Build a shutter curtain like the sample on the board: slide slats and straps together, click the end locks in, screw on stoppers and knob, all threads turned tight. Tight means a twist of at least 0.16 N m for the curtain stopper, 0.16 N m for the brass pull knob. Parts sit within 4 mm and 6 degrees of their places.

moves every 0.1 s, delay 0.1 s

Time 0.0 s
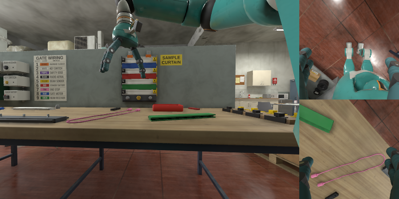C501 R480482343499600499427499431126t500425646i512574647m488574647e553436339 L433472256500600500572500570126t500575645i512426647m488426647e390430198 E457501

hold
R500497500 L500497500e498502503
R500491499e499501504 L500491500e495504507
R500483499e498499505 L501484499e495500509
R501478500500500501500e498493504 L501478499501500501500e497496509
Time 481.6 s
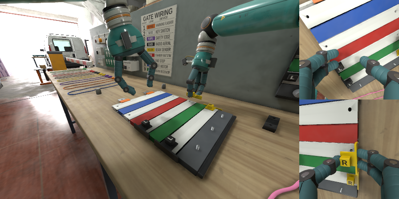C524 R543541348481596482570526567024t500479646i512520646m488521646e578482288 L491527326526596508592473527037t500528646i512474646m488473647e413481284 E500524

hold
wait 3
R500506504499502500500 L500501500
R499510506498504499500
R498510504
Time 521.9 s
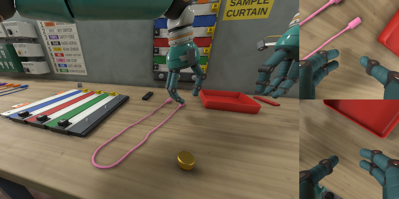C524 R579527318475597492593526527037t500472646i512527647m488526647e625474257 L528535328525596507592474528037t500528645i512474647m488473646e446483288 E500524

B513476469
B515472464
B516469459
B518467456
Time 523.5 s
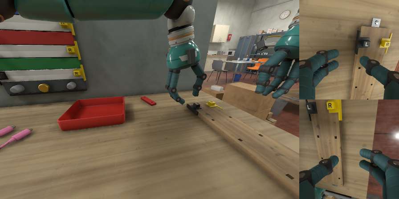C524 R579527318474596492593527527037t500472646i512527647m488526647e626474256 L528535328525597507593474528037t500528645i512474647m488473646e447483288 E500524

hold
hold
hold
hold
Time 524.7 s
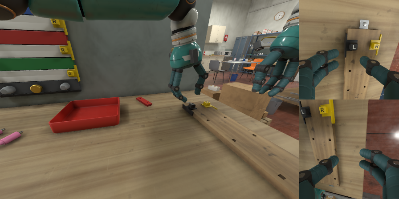C524 R582527327475596492593527527037t500472646i512527647m488526647e623476261 L532535334525597507593474527037t500528645i512474647m488473646e455482288 E500524

R508500535500501500500 L507500508
R507500532
R506500525
R504500516 L499500500
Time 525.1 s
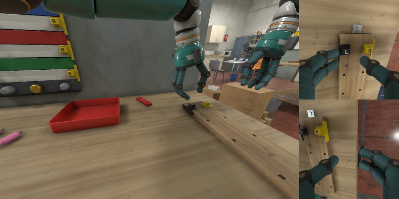C524 R585527338474596492593527526037t500472646i512527647m488526647e613477271 L534535335525596507593474527037t500528645i512474647m488473646e458481287 E500524

R502500508
R501500502 L500500500500501499500
hold
L500500500500500500500
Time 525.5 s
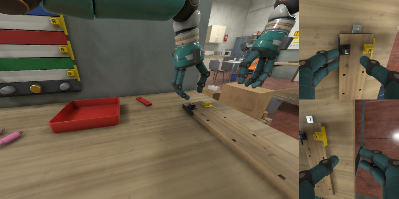C524 R585527340475596492593527526037t500472646i512527647m488526647e611477272 L534535335526596507593473526037t500528645i512474647m488473646e458481288 E500524

hold
hold
hold
R500499500
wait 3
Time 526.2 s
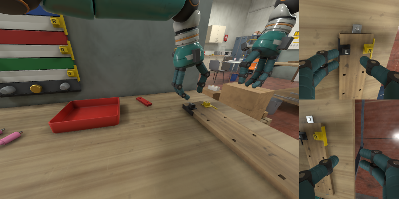C524 R585527340475596492593527526037t500472646i512527647m488526647e611476272 L534535335526596507593473526037t500528645i512474647m488473646e458481288 E500524

L501508500
L501516499
L501518499
L501516500
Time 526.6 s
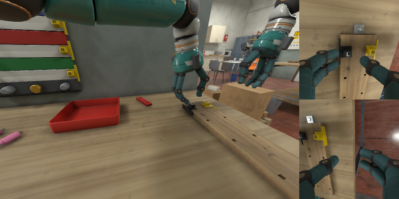C524 R585527340475596492593527526037t500472646i512527647m488526647e611476272 L534540335526596507593473526037t500528645i512474647m488473646e458484287 E500524

L500515500
L500514500
L500512500
L500511500
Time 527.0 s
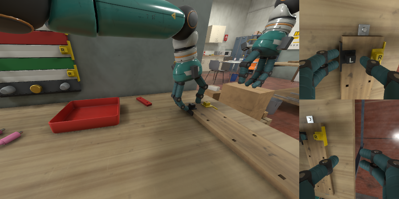C524 R585527340475596493593527526037t500472646i512527647m488526647e611476272 L534546335526596507593473526037t500528645i512474647m488473646e459487286 E500524

L500507500
hold
hold
Lt500496500i500504500m500504500
Li500505500m500505500
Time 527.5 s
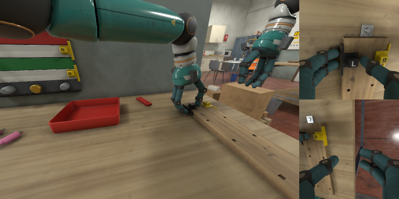C524 R585527340475596493593527526037t500472646i512527647m488526647e611476272 L534548335526596507593473526036t500527645i512475646m488474646e459488286 E500524

Lt500495500
Lt500495500i500505500m500505500
Lt500495500i500505500m500505500
Lt500499500i500501500m500500501
Lt500494498i500504499m500504499
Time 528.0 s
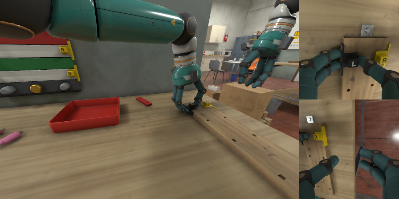C524 R585527340475596493593527526037t500472646i512527647m488526647e611476272 L534548335526596507593473526027t500523646i512479647m488479647e459488286 E500524

Lt500488496i500508497m500508497
Lt500484494i500512496m500512496
Lm500511496
Li500513496m500512496
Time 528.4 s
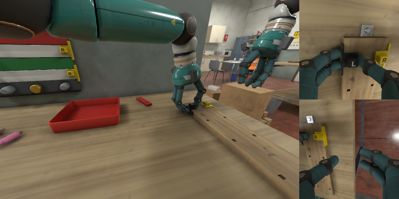C524 R585527340475596492593527526037t500472646i512527647m488526647e611476272 L534548335526596507593473526025t500521645i512480647m488479647e459488286 E500524

hold
hold
L500491500
R498500500 L500482500
R491502500 L500476500
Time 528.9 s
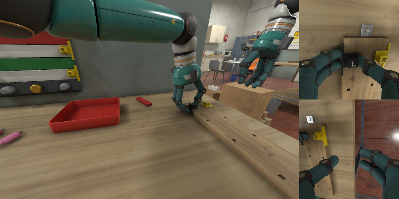C524 R585527340475596492593527526037t500472646i512527647m488526647e611476272 L534545335526596507593473526025t500521645i512480647m488480646e459486287 E500524

R483504500 L498476499
R473507499 L493479493500497500500
R464508499 L487485486500494500500
R458509499 L478489478500491500500
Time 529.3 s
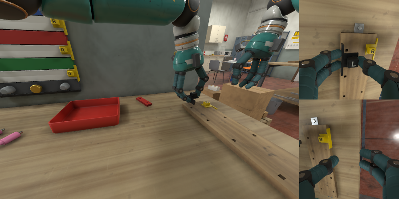C524 R574530340475596492593527526037t500472646i512527647m488526647e609478274 L531535332525596509592473530025t500521645i512480647m488480646e452482288 E500524

R457509499 L471491470500488500500
R460508498 L467493466500487500500
R465507498 L467493465499487501500e459504498
R475506499 L467492465499486501500
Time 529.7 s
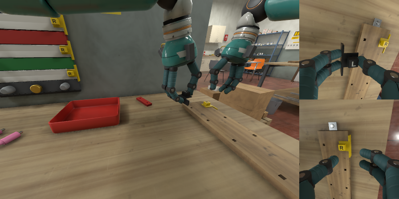C524 R558533340475596492593527526037t500472646i512527647m488526647e603481278 L520532319524596514585472545025t500521645i512480647m488480646e433483289 E500524

R484504500 L468493465499486500500
R492501500 L469493467500487500500
L472494470500489501500
L480495478499492501500
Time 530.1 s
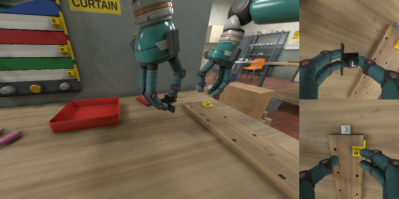C524 R552534339474596492593527526037t500472646i512527647m488526647e601482279 L506528304521596519574472561025t500521645i512480647m488480646e419482286 E500524

L487497486499494501500
L494499493
hold
L500500500499500500500
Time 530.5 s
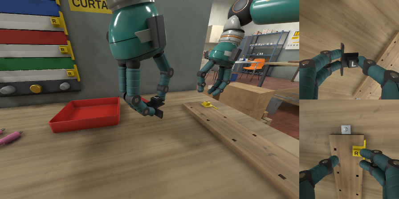C524 R552534339474596492593527526037t500472646i512527647m488526647e601482279 L501527299518596520570473566025t500521645i512480647m488480646e417482285 E500524

hold
R500501500
R504508499
R507515498500501500500
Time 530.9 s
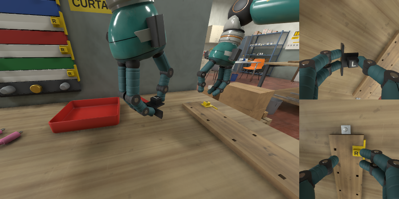C524 R552535339474596493593527526037t500472646i512527647m488526647e602483278 L501527299519596519570473566025t500521645i512480647m488480646e417482285 E500524

R507517498
R505516499501501500500
R503516500
R501515500
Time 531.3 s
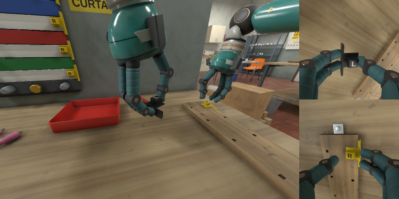C524 R555542339474596493593527525037t500472646i512527647m488526647e603486277 L501527299519596519570473566025t500521645i512480647m488480646e417482285 E500524

R500513500
R500512500
R500507500
hold
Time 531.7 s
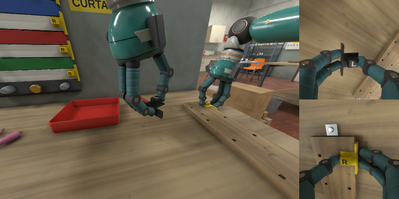C524 R555547339474596494593526525036t500472646i512526647m488526647e603488277 L501527299519596519570473566025t500521645i512480647m488480646e417482285 E500524

hold
Rm500501500
R500502500t500505500i500496500m500496500
Rt500506500i500495500m500495500
hold
Rt500506500i500495500m500495500
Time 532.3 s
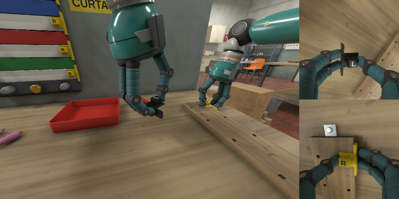C524 R555547339474596494593527525029t500476646i512522647m488522647e603488277 L501527299519596519570473566025t500521645i512480647m488480646e417482286 E500524

R500502500t500506499i500495500m500495500
Rt500502499i500499500m500499500
Rt500508497i500496498m500496498
Rt500513495i500492497m500491497
Rt500518494i500489496m500488496
